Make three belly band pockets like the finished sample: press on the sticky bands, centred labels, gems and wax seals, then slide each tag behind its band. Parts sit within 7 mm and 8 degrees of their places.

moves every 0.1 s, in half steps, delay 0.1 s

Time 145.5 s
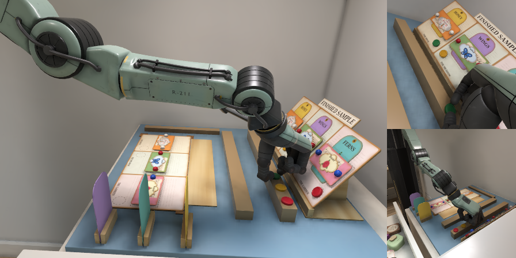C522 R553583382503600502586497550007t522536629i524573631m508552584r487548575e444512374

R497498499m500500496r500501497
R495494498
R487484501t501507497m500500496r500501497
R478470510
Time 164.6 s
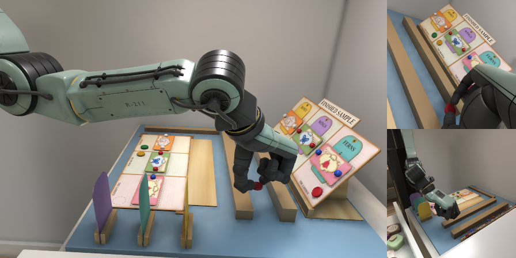C522 R531575360504600501587496550008t523536629i524573631m508554576r486552568e422532366

R401500510
R393502512
R391502513
R393502512
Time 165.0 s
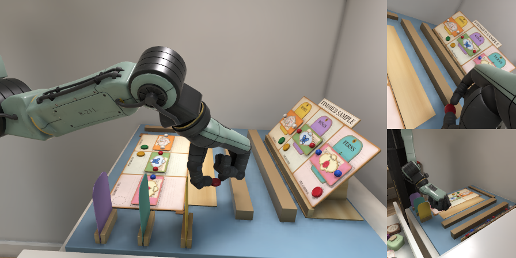C522 R512574362504600501587496550008t523536629i524573631m508554576r486552568e408542369

R393502512
R393502512
R392502510
R401510510
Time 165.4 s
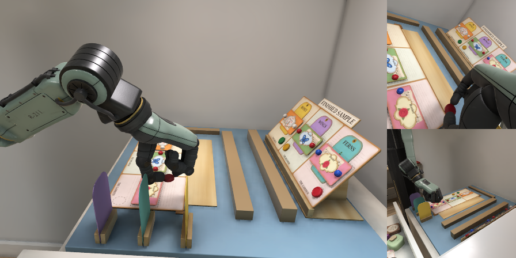C522 R489574364504600502587496550008t523536629i524573631m508554576r486552568e389550375

R415524511
R432538510
R447548505
R466538503t500508496
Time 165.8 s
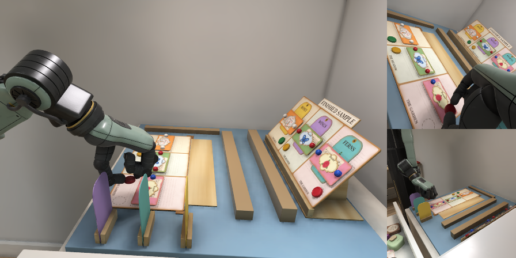C522 R469579367504600502587496550008t523536629i524573631m508554576r486552568e371553381

R486518502
R498504501
hold
hold
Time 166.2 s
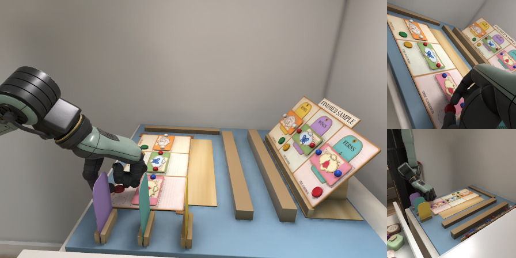C522 R465584367503600502586496550008t523536629i524573631m508554576r486552568e366554383

R500518496
R499536494
R498534496
R500520500
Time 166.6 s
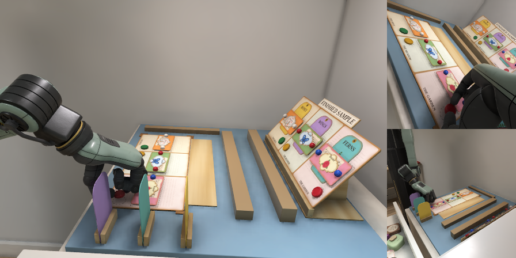C522 R465588366503600502586497550008t523536629i524573631m508554576r486552568e366554384

R498510501
R498504501
hold
hold
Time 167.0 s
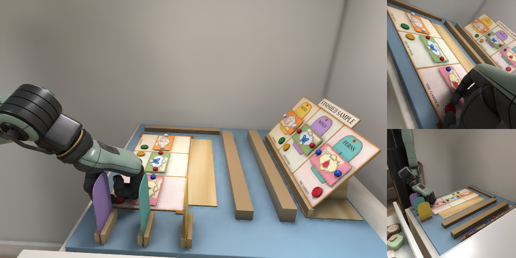C522 R465590366503600502586497550008t523537628i524573631m508554576r486552568e365554384

R500502500t500504498i501496498
R500500500t499500500i500499500
R501498502t500499500i500501500
R501496502
R500494500t500498500i500502500
R500492500t500497500i499504500m500499502r500499502
R500486504t500497500i499505500m500499506r500498506
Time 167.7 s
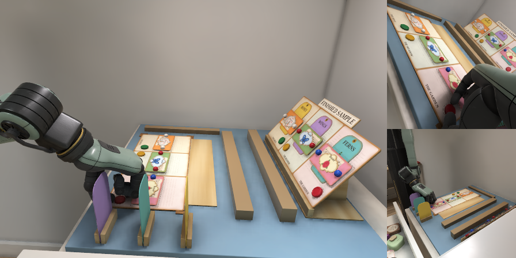C522 R465589366503600502586497550010t522535628i524575631m508554576r486552568e366554384

R500480509t500499500m500498509r500499506
R500474513m500499509r501499507
R500466515m500500507r501499506
R500456520r500498505
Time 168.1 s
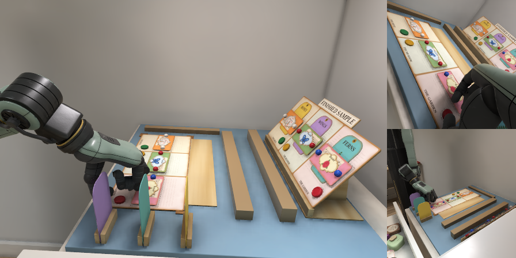C522 R465585368503600502586497550013t522533628i523579631m508552585r486550575e366554384

R502452523r500499503
R500468515i500500499m500500501
hold
hold
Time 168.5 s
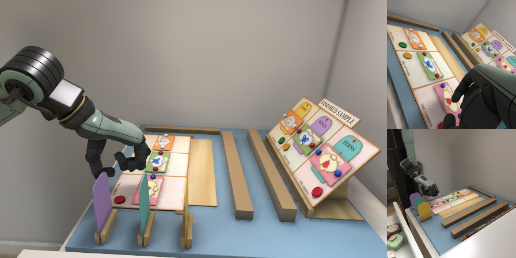C522 R465577372503600501587497550014t522533628i523579631m508552589r487548580e367554383

hold
Rt500500502i500501503
R501500502t501493510i498510512
Rt501480519i496527519
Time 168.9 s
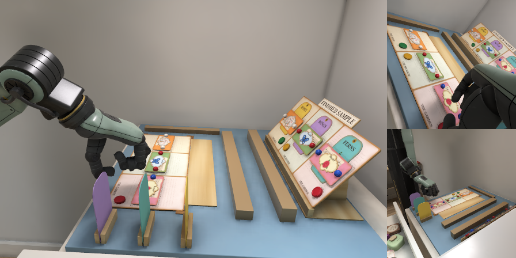C522 R465577372503600502586497550014t522533630i523581633m508552589r487549580e367554383

Rt501463517i497536514
Rt500467509i499531504
Rt497477501i501515500
Rt496490499i500507499
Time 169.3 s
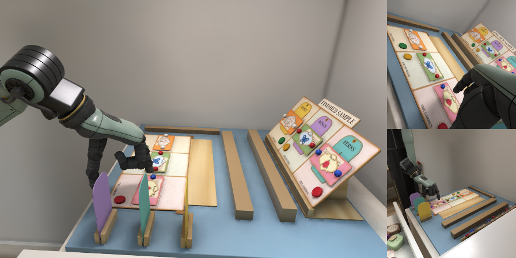C522 R465577372503600502586497550072t523495649i519621649m508552589r487549580e367554383

Rt497495498
Rt499497499
R500498500
R500486500e500486500
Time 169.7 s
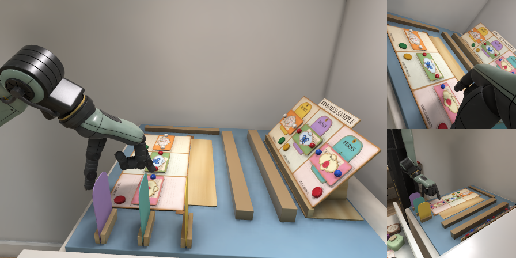C522 R465577372503600502586497550082t520487647i519624649m508552589r487549580e367554383

R500470500e500470500
R500458500e500460500
R500454500e502458499
R500458500e500458500
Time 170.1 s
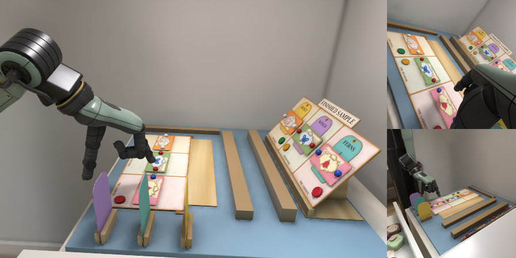C522 R465568372503600502586497550082t520487647i519624649m508552589r487549580e368546383

R500470500e496464502
Re496480502
hold
R500500500
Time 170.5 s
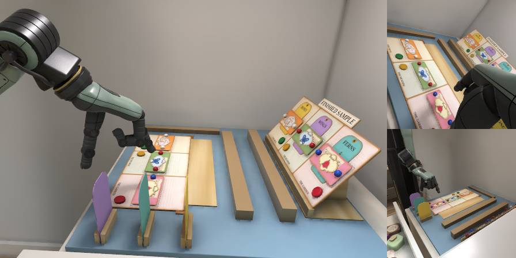C522 R465564372503600502586497550082t520487647i519624649m508552589r487549580e367541383

hold
hold
R500494496t500504501i500499500
R499464474t500508501i500496501
R499436454500502500500t500511501i500494501
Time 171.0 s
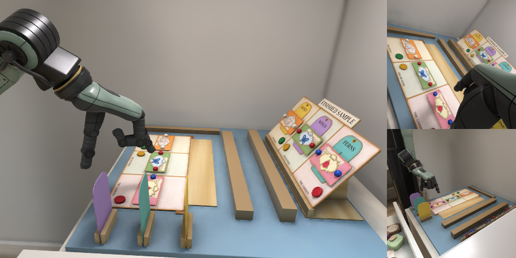C522 R465563371503600502586497550078t520489648i519621650m508552589r487549580e369541382

R498444453500514500500t500511500i500494500
R498470461499526503500t500511500i500494499
R497486470499534503500t500510500
R499490474499536503500t500510500
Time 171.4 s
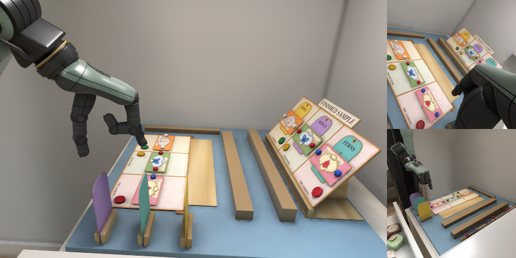C522 R465553362503600502591497541060t520502649i519610652m508552589r487549580e372541380

R499494474499538503500t500511500i500497499
R498498472499538503500t500511500i500493500
R498500472497538503500t500510500i500491500
R499500470497536503500t500509500i500490500
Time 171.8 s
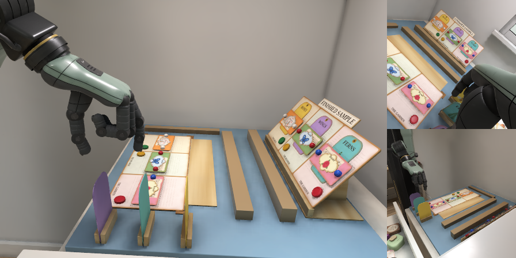C522 R464552356501600501600499510042t520517649i520604650m508552589r487549580e370541381

R500502456498522501500t500509500i500490500
R497504446t500508500i500489500
R498502461t500508500i500489500
R498500486t500509500i501489500
